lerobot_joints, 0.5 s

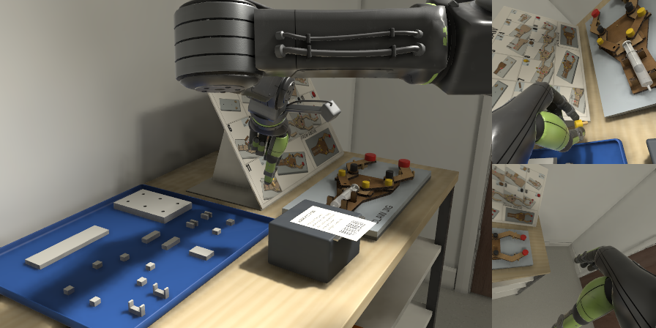R joints 116 46 -76 128 -93 99 -100, 381 -138 362, 0 0 -100, 100 0 0, 96, tips 15 -12 123, 21 106 124, 4 106 125, -13 107 122, -28 104 102. L joints 103 83 -122 117 64 -35 13, 441 351 91, 10 13 -99, -86 50 -2, 3, tips 16 -34 124, 16 -60 125, 7 -44 68, -10 -42 60, -21 -40 55. Torso joints 417. Base. Camera -465 675 450, 90 -28 -33, -29 -96 0
{"right_j1.pos": 115.6, "right_j2.pos": 46.4, "right_j3.pos": -76.0, "right_j4.pos": 127.9, "right_j5.pos": -92.8, "right_j6.pos": 99.3, "right_j7.pos": -99.7, "right_grip.pos": 100, "right_thumb_x.pos": 15.0, "right_thumb_y.pos": -12.0, "right_thumb_z.pos": 123.1, "right_index_x.pos": 21.1, "right_index_y.pos": 105.6, "right_index_z.pos": 124.2, "right_middle_x.pos": 4.0, "right_middle_y.pos": 106.3, "right_middle_z.pos": 125.3, "right_ring_x.pos": -12.5, "right_ring_y.pos": 106.7, "right_ring_z.pos": 121.6, "right_little_x.pos": -28.1, "right_little_y.pos": 104.4, "right_little_z.pos": 102.2, "left_j1.pos": 103.0, "left_j2.pos": 82.7, "left_j3.pos": -122.2, "left_j4.pos": 116.8, "left_j5.pos": 64.4, "left_j6.pos": -35.3, "left_j7.pos": 12.8, "left_grip.pos": 3, "left_thumb_x.pos": 15.7, "left_thumb_y.pos": -34.1, "left_thumb_z.pos": 124.3, "left_index_x.pos": 15.6, "left_index_y.pos": -59.7, "left_index_z.pos": 125.1, "left_middle_x.pos": 6.5, "left_middle_y.pos": -43.7, "left_middle_z.pos": 67.6, "left_ring_x.pos": -9.5, "left_ring_y.pos": -41.8, "left_ring_z.pos": 59.9, "left_little_x.pos": -21.1, "left_little_y.pos": -40.0, "left_little_z.pos": 54.6, "t1.pos": 416.9, "forward.pos": 0.0, "left.pos": 0.0, "turn_left.pos": 0.0}

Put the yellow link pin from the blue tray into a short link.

{"right_j1.pos": 115.6, "right_j2.pos": 46.4, "right_j3.pos": -76.0, "right_j4.pos": 127.9, "right_j5.pos": -92.7, "right_j6.pos": 99.3, "right_j7.pos": -99.7, "right_grip.pos": 100, "right_thumb_x.pos": 14.9, "right_thumb_y.pos": -12.0, "right_thumb_z.pos": 123.1, "right_index_x.pos": 21.1, "right_index_y.pos": 105.6, "right_index_z.pos": 124.3, "right_middle_x.pos": 3.9, "right_middle_y.pos": 106.3, "right_middle_z.pos": 125.3, "right_ring_x.pos": -12.6, "right_ring_y.pos": 106.7, "right_ring_z.pos": 121.6, "right_little_x.pos": -28.2, "right_little_y.pos": 104.3, "right_little_z.pos": 102.2, "left_j1.pos": 98.4, "left_j2.pos": 75.6, "left_j3.pos": -120.3, "left_j4.pos": 122.1, "left_j5.pos": 43.5, "left_j6.pos": -37.5, "left_j7.pos": 23.3, "left_grip.pos": 0, "left_thumb_x.pos": 15.7, "left_thumb_y.pos": -38.3, "left_thumb_z.pos": 123.0, "left_index_x.pos": 16.3, "left_index_y.pos": -55.8, "left_index_z.pos": 124.5, "left_middle_x.pos": 6.4, "left_middle_y.pos": -43.6, "left_middle_z.pos": 67.4, "left_ring_x.pos": -9.6, "left_ring_y.pos": -41.9, "left_ring_z.pos": 59.7, "left_little_x.pos": -20.9, "left_little_y.pos": -39.5, "left_little_z.pos": 55.0, "t1.pos": 416.9, "forward.pos": 0.0, "left.pos": 0.0, "turn_left.pos": 0.0}
